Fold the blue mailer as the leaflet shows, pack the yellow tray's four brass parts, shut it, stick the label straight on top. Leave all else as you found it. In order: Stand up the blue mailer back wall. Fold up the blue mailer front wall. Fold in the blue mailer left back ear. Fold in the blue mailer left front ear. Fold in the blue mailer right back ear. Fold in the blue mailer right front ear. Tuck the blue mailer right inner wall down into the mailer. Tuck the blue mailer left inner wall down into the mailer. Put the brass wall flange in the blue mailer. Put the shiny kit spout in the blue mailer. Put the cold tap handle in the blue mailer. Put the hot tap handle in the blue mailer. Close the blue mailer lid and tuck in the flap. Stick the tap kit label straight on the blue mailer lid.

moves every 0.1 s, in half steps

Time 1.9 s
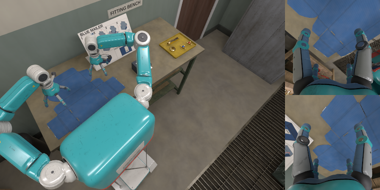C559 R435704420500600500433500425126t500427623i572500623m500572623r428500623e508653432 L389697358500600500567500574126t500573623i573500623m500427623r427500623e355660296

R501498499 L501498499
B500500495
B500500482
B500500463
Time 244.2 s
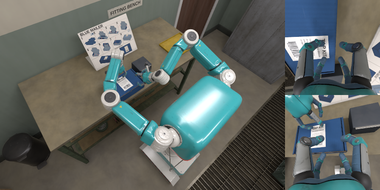C559 R508706408446569549576564493059t500464623i536500623m500536623r464500623e580651438 L468719419491599510401490508051t500532623i536500625m500467624r468500623e470674342

R551462583469546496500 L542482448i497500498
R547464582472544496500 L553494436
R541470568478536496500 L553502436i498500499
R530476551483526496500 L545506446500500500500i499500500
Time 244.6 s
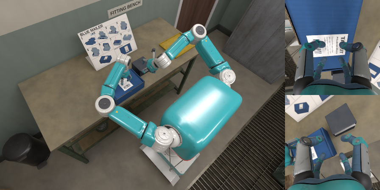C559 R519699425464580548570557457060t500464623i536500623m500537623r463500623e592650448 L479717408491599511401490508050t500532623i532500623m500468624r468500623e464673332

R516486526490514498500 L529512466
R505494509497506500500 L513516485500500500500
R501498499 L506522495
L501522499
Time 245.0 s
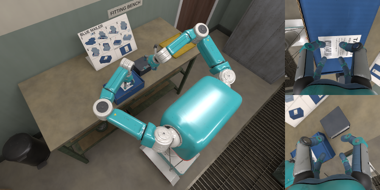C559 R521698429468583546567554449060t500464623i536500623m500537623r463500623e595649450 L483721403491599511401490507050t500532623i532500623m500468624r468500623e462675329

L492512510
L482502522
L474502531
L473502533
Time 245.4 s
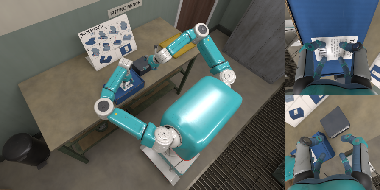C559 R521698429468582547567555450060t500464623i536500623m500537623r463500623e595649450 L480722406492599511401491508050t500532623i532500623m500469623r468500623e463676332

L473502530
L473502530
L473502530m500499500
L473502530500500500500
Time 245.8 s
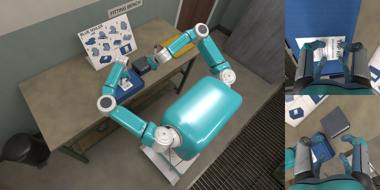C559 R521698429468582547567555450060t500464623i536500623m500537623r463500623e595649450 L475722412491599511401491508050t500532623i532500623m500468623r468500623e466676336

L474502531
L473502533
R500498500 L474502531
L476500527
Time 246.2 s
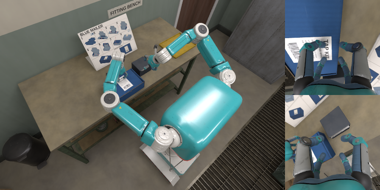C559 R521698429468582547567555450060t500464623i536500623m500537623r463500623e595649450 L469722420492599510401491508051t500532623i532500623m500468623r468500623e470676342

L484486515m500501500
L490470498
L484460471500500500500
L474462442497500497500
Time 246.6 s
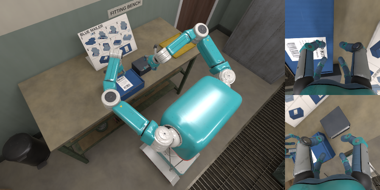C559 R521698429468582546567555450060t500464623i536500623m500537623r463500623e595649450 L466718421491599510401490508050t500532623i532500623m500468623r468500623e470673342

L464464422496500496500
L459464410494500497500
L458460403494500497500
L458460403496500496500
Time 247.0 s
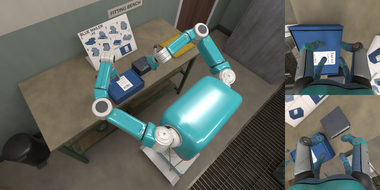C559 R521698429468582547567555450060t500464623i536500623m500537623r463500623e595649450 L458711404494600507401493508050t500532623i532500623m500468623r468500623e461670326

L458462403493500495500
L456464404493500495500
L458462406493502495500
L460464409494502497500
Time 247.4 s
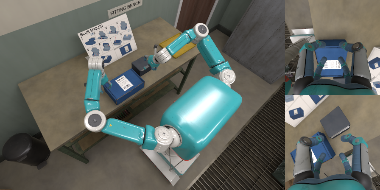C559 R521698429468582547567555450060t500464623i536500623m500537623r463500623e595649450 L447702380498600503400498508050t500532623i532500623m500468623r468500623e457667309

L468470423496500496500e497476440
L477478442e501472456
L487484468499500499500e503480476
hold
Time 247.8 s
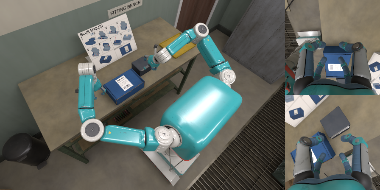C559 R521698429468582547567555450060t500464623i536500623m500537623r463500623e595649450 L442698368500600501400500508050t500532623i532500623m500468623r468500623e457662298

hold
hold
hold
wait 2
R503496497
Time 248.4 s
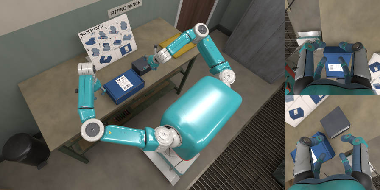C559 R521698429468582547567555450060t500464623i536500623m500537623r463500623e595650450 L442698368500600501400500508050t500532623i532500623m500468623r468500623e457662298

hold
hold
hold
hold
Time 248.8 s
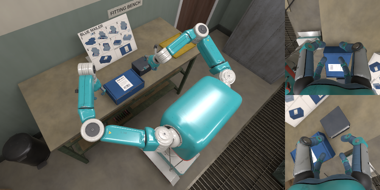C559 R521698429468582547567555450060t500464623i536500623m500537623r463500623e595649450 L442698368500600501400500508050t500532623i532500623m500468623r468500623e457662298

hold
R501498499
hold
hold
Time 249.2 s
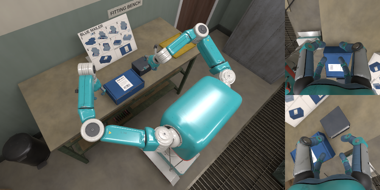C559 R521698429468582547567555450060t500464623i536500623m500537623r463500623e595649450 L442698368500600501400500508050t500532623i532500623m500468623r468500623e457662298

done
